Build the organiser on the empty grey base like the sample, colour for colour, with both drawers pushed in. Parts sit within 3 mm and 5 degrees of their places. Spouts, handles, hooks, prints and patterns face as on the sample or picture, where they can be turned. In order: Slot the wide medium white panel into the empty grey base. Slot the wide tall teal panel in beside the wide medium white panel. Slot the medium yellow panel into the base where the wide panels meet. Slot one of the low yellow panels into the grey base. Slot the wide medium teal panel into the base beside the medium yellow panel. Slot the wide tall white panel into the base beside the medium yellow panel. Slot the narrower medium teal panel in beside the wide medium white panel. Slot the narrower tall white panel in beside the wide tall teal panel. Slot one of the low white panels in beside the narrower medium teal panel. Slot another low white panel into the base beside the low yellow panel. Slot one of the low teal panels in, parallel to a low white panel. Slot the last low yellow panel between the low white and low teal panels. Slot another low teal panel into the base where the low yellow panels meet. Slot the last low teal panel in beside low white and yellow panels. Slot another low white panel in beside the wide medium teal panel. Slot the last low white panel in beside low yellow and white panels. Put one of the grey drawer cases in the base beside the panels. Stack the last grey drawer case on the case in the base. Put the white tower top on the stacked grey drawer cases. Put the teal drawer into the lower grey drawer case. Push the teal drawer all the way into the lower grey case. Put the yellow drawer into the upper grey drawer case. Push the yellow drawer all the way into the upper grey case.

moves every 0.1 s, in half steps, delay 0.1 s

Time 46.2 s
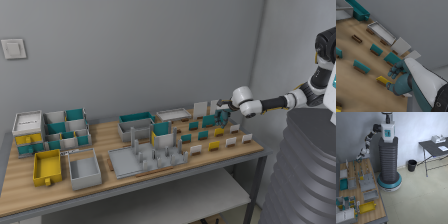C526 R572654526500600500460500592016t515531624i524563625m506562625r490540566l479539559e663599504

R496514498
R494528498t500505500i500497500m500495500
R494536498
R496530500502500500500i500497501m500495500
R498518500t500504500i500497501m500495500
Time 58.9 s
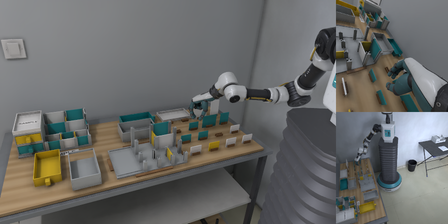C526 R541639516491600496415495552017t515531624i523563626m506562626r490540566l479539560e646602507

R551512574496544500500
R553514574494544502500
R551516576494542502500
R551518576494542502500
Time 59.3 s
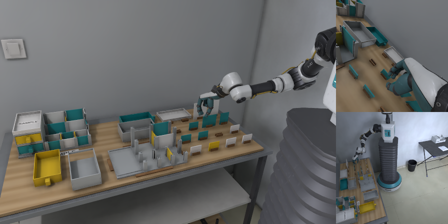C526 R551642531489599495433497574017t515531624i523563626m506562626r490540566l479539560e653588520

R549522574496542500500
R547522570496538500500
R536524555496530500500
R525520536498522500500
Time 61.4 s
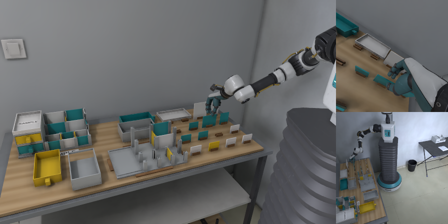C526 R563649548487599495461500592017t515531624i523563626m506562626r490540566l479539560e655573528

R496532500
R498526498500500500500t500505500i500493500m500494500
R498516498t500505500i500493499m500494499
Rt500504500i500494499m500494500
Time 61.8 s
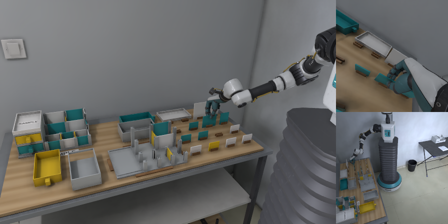C526 R562654549487599495461500592006t515536624i524556626m506557626r490540566l479539560e656584522

Rt500505500m500495500
Rt500505498m500499499r500500499
Rt501511496i499496498m499497497r500500497l500501498
Rt502515494i498493497m499495496l501500497
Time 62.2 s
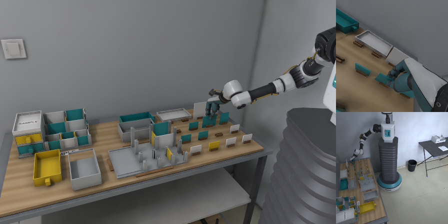C526 R562655549487599494461500592001t515537625i524553626m507553626r490540566l479539560e656585521

Rr500500497l501500497
Rt502514495i498492497m499493497r500500497l501500497
Rr500500497
R500486498r500500497l500500498
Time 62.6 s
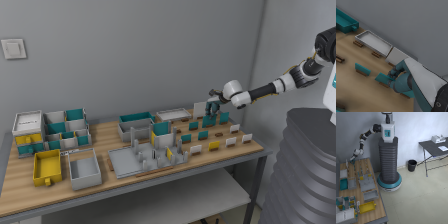C526 R562656549487599494461500592000t515539624i524553625m506553625r490540562l479539556e656585521

R500466498m500493497r500500497l500500498
R498450496
R499448492r500501497l500501498
R498456476
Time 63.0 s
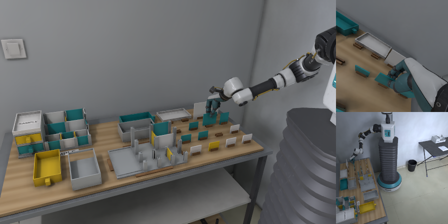C526 R562651549487599495461500592000t515539624i524552625m506553625r491540559l479539553e656578526

R496466450
R490468423500500500500r499501499l500501499
R481464402
R470460395502500500500
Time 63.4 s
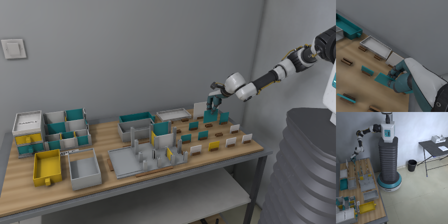C526 R561644541487599495461500592000t515539624i524552625m506553625r490541557l479540552e655571529

R458460397502500500500r500502499l500501499
R445462402
R435462407
R426462412502500500500
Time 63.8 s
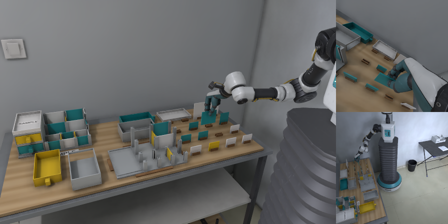C526 R554636522486599496461499592000t515539624i524552625m506553625r490543556l478542551e651602506

R418460418
R411460423
R407460431
R404462437
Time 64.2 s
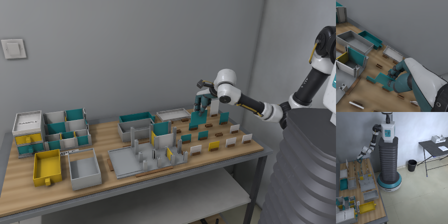C526 R539629506486599497461498592000t515539624i524552625m506553625r490543556l478542551e628617476

R402466445502500502500
R398470448
R395474452
R393480456
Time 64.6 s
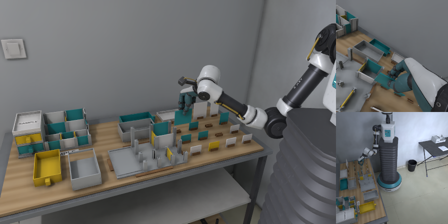C526 R520623495486599497461497592000t515539624i524552625m506553625r490543556l478542551e606613459

R391488458502500502500
R391498462
R396512466
R410526473502500502500
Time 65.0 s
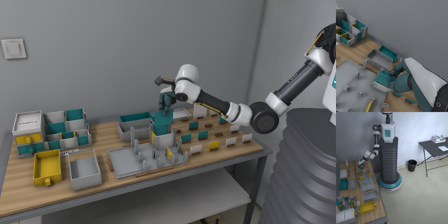C526 R498621487486599498461496592000t515539624i524552625m506553625r490543556l478542551e589604451

R429544481
R453550488
R476548494
R492536497
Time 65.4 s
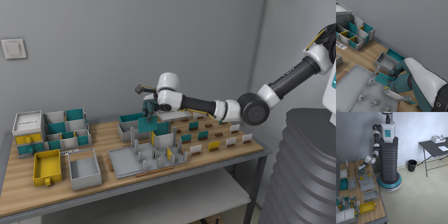C526 R483628483486599499461496592000t515539624i524552625m506553625r490543556l478542551e579595450

hold
R502504498
hold
hold
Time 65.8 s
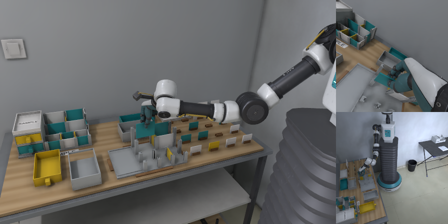C526 R482633483485599499461496592000t515539624i524552625m506553625r490543556l478542551e579595450

hold
hold
R504494500
R506494500
hold
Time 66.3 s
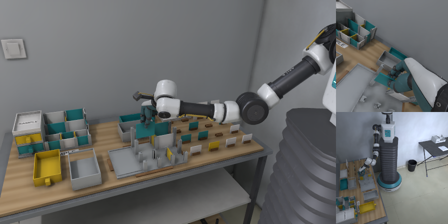C526 R482633483485599499461495592000t515539624i524552625m506553625r490543556l478542551e579595450

hold
hold
R504506500500502500500
R504516502500506498500
R504520500
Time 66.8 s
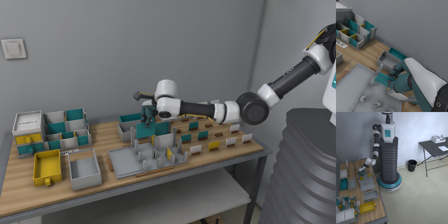C526 R482633483485599499461496592000t515539624i524552625m506553625r490543556l478542551e579595450

R502514498
R502506498
hold
R502496498
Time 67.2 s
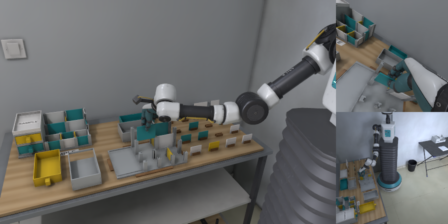C526 R483637483486599499463496593000t515539624i524552625m506553625r490543556l478542551e579595450

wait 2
R502514498
R502530498
R502544498
R502546498
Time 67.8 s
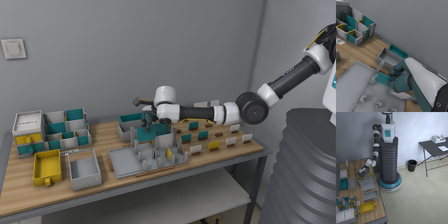C526 R483640483486599499463496593000t515539624i524552625m506553625r490543556l478542551e579595450

R502548498
R502546498
R500534498i497492497m500492496
R502522498
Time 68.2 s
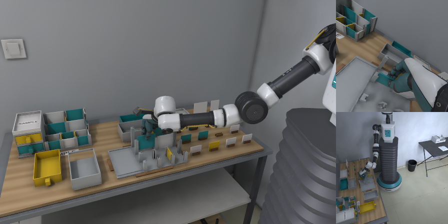C526 R483650483486599499463496593000t515539624i524552625m506553625r490543556l478542551e578595451

R502510498
hold
hold
hold
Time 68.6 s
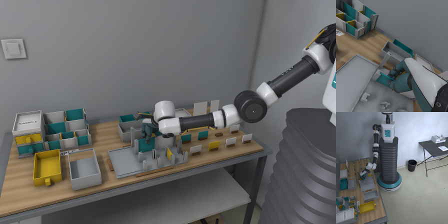C526 R482654483486599499463496593000t515538624i523553626m507553625r490543556l478542551e578594451

Rt501507498i499496499m499496498
Rt499500500i500499500m500499500
Rt500498500i500502500m500502500
Rt500496500i500506501m500504500
Rt500492499i500511500m500510499r500499502l500499501
Rt500493500i500509500r500497503l501497503
Rt500497500i500504499m499505500r500498506l500499504
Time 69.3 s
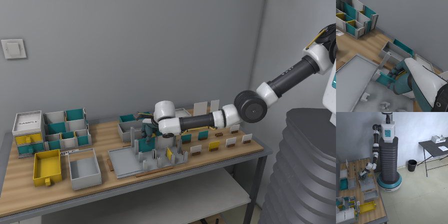C526 R482654483486599499463496593013t515532624i523560626m507560625r490542557l478541551e578594451

Rr500499504l500499503
R502482498l500499506
R502460498t500501500i501500500r500500502
R504438500l501500504
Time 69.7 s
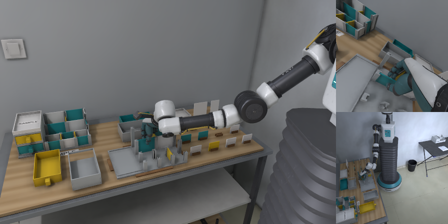C526 R483652483486599499463496593017t515531624i523562625m506563625r490541562l478539557e578594451

R512428507r500500502
R522430522r500500502
R535438539r500500502
R552452558r500500502
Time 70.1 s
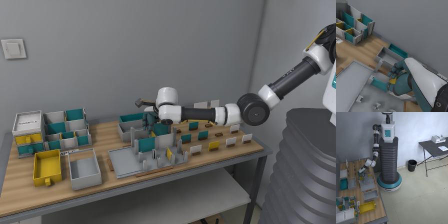C526 R485640486486599499463496593016t515531624i524562626m506563625r490540564l479539560e581597451

R565462575498498500500
R572474586
R576484590
R576492590
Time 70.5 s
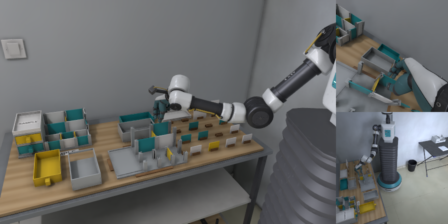C526 R497634501486599498462497593016t515531624i524562626m506563625r490540566l479539560e589604460

R576498590
R576500590498500500500
R576502590
R575502592
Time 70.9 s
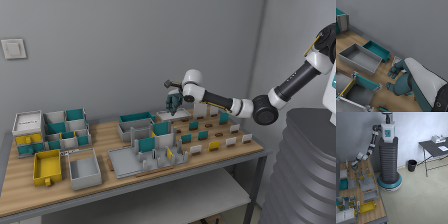C526 R511634519486599497462498593016t515531624i524562626m506563625r490540566l479539560e602609476

R573502592500498500500
R573502592
R574500590
R574500590498500498500
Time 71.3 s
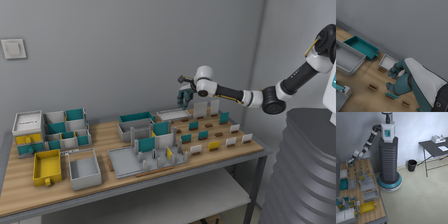C526 R525635537486599496461498592016t515531624i524562626m506563625r490540566l479539560e618606496

R573502592
R571504592
R571508592500498500500
R570510587
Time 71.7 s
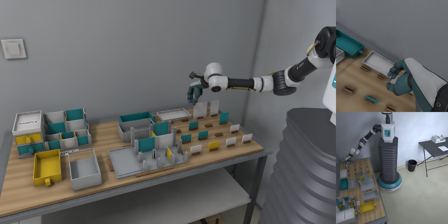C526 R539637555487599495461499592016t515531624i524562626m506563625r490540566l479539560e634594516

R564512581498500500500
R551516566498500500500
R533518545
R518516521
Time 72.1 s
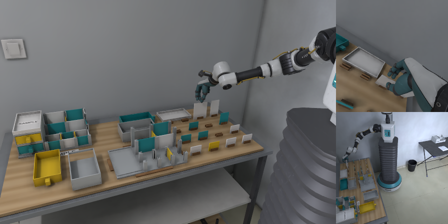C526 R551640570487599494460500592016t515531624i524562626m506563625r490540566l479539560e644574529

R508506507
hold
hold
hold
R498510502
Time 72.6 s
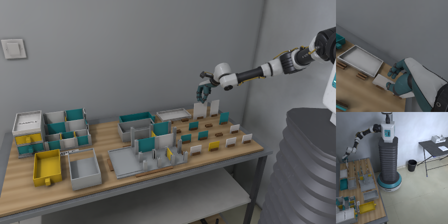C526 R552642572487599494460500592016t515531624i524562626m506563625r490540566l479539560e645573530

R496524504t500505500i500494500m500495500
R498530502
R498524500t500505500i500494500m500495500
R500514498t500504500i500494500m500495500
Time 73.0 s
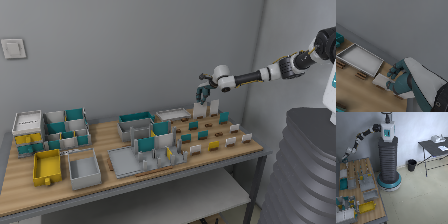C526 R552646572487599494460500592009t515535624i524558626m506559625r490540566l479539560e644580527

Rt500504500i500494500m500495500
Rt500504500m500495500
Rt500502499i499497499m500499499
Rt501508497i498495498m500498498r500500499l500500499
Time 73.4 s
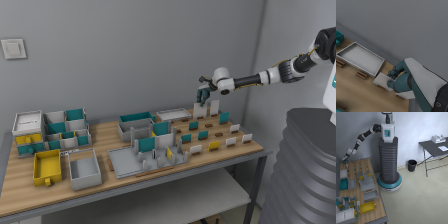C526 R552648572487599494460500592001t515537625i525553626m506554626r490540566l479539560e643582525

Rt501513495i498493497m499496497r500500497l500500497
Rt502515495m499495498
Ri498492497m499494498r500500497l501500497
Rr500500497l501501498
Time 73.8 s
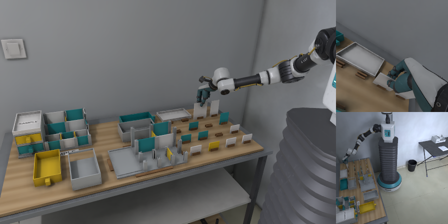C526 R552648573487599494460500592000t515539624i524553626m506553625r490540563l479539557e643582525

R500484498l501501498
R500466498m500495497r500500497l500500498
R498450498
R496444494t501514495r500501497l500500498
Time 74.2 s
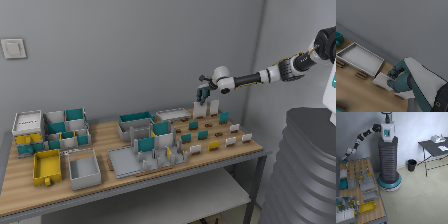C526 R552646573487599494460500592000t515539624i524553626m506553625r490540560l479540555e644580526

R485448483
R468456468
R448464450r499501498l500501498
R431466435502500500500
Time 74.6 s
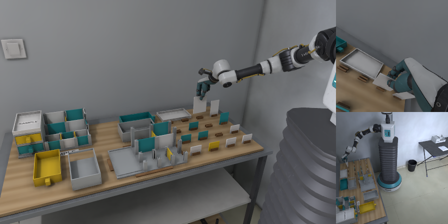C526 R549636570487599495460500592000t515539624i524552626m506554625r491541558l479540553e643571531

R419466424
R416466420
R416466418502500500500
R418468418
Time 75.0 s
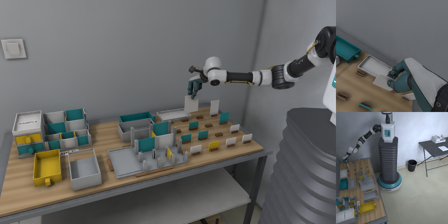C526 R535630557487599495460499592000t515539624i524552626m506554625r490542556l478541551e631590519

R418470418
R418472418
R420472418502500500500
R422472416
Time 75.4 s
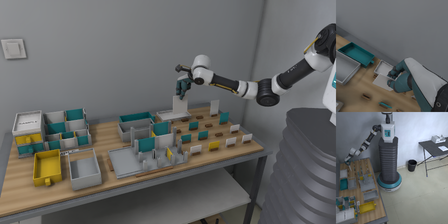C526 R519625541487599496460498592000t515539624i524552626m506554625r490542556l478541551e610601500

R422472416502500502500
R422472416502500502500
R422472414502500502500
R424474414
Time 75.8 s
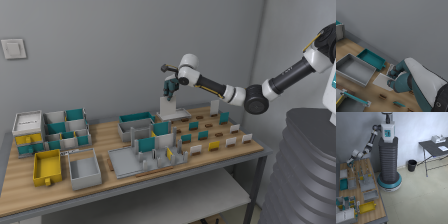C526 R503620526486599497460497592000t515539624i524552626m506554625r490542556l478541551e593601483

R426478412502500502500
R426480412
R430484415502500502500
R436490423
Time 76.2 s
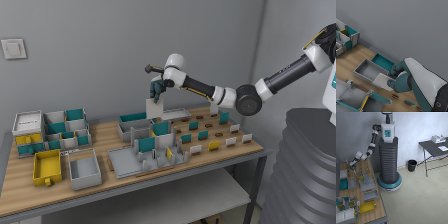C526 R488617509486599498460496592000t515539624i524552626m506554625r490542556l478541551e580595468

R450500438502500500500
R469510458
R486512477
hold
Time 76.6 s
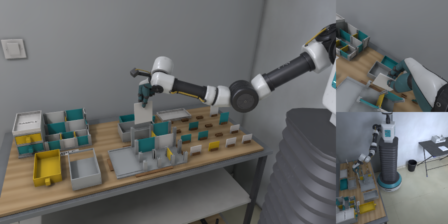C526 R477617497486599499460495592000t515539624i524552626m506554625r490542556l478541551e572587459

hold
hold
R502498502500504502500
R502502504502508502500
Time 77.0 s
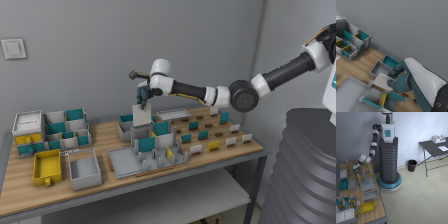C526 R477618496485599499460495592000t515539624i524552626m506554625r490542556l478541551e572587458

R502502504502510502500
R502500502502508502500
R502498500
hold
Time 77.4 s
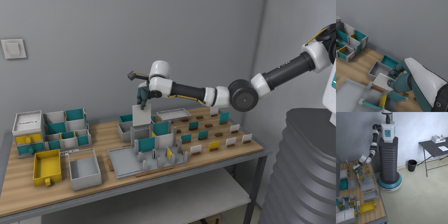C526 R476619497484599501466494594000t515539624i524552626m506554625r490542556l478541551e571586458

hold
R502504498
R500510498
R502514498
R502510498
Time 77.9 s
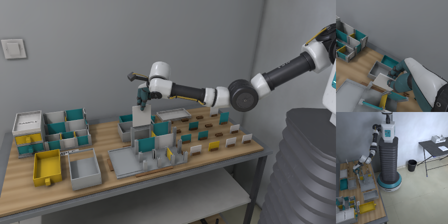C526 R476620497484599501466494594000t515539624i524552626m506554625r490542556l478541551e571586458

hold
hold
R502496496
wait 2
R502496498
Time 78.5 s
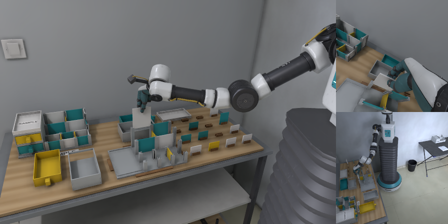C526 R476622497484599501466494594000t515539624i524552626m506554625r490542556l478541551e572587458

R502498498
R502514498
R502532498
R504546498
R502550498
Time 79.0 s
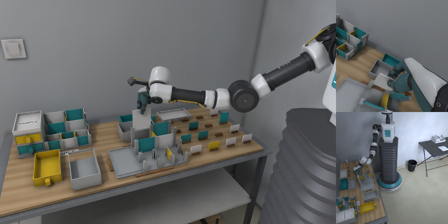C526 R476626497484599501466494594000t515539624i524552626m506554625r490542556l478541551e572587458

R502554498500500500500
R502554498
R504552498
R504548498
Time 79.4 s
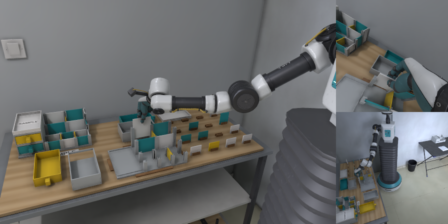C526 R476637497484599501466494594000t515539624i524552626m506554625r490542556l478541551e572587458

R502538498
R502526498t503514495i498492497m500495498r500501500l500501500
R502510496
hold
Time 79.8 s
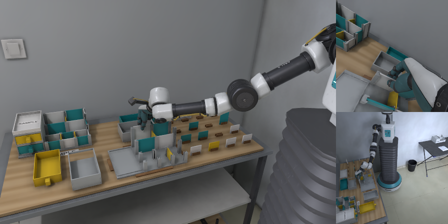C526 R476645497484599501466494594000t515539624i524552626m506554625r490542556l478541551e571586458

R502496496
hold
R502496498
hold
Rt501507498i499496499m500497499
Rt500501500i500501500m500499500
Rt500498500i500502500m500502500
Rt500496500i500504500m500504500
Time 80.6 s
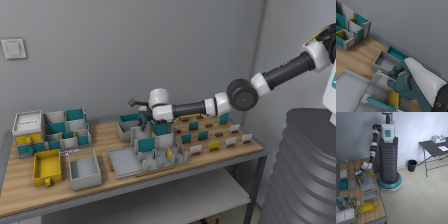C526 R476646497484599501466494594001t515538624i524553626m507554625r490543556l478542551e571586458

Rt500492500i500508499m500508500r500499502l500499501
Ri500509500r500497503l501498505
Rt500497500i500506500r500498506l500499503
Rr500499504l501499505
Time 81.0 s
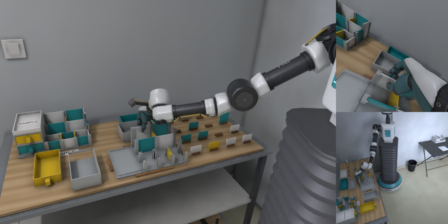C526 R476646497484599501466494594015t515531624i524560626m507561625r490541558l478541553e571586458

R502484498l501499504
R502462498r500500502
R506446500r500500502l500499502
R512446505500500498500r500500502
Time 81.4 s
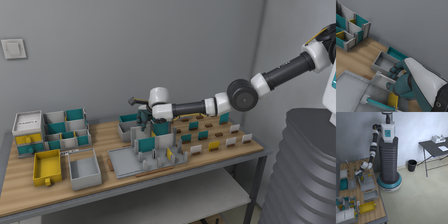C526 R476643497484599501466494594017t515531624i524563626m507563626r490540562l479539558e571586458

R525456518502500494500i500499500r500500502l500500501
R542466535503500490500r500500502
R562480551503500488500r500500502
R578490560503498486500
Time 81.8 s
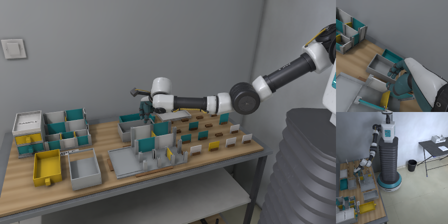C526 R480635500487599502466494594016t515531624i524562626m507563626r490540565l478539559e575590460

R589500565505498484500
R593504565505498484500
R594508563505500484500
R594510561503498484500
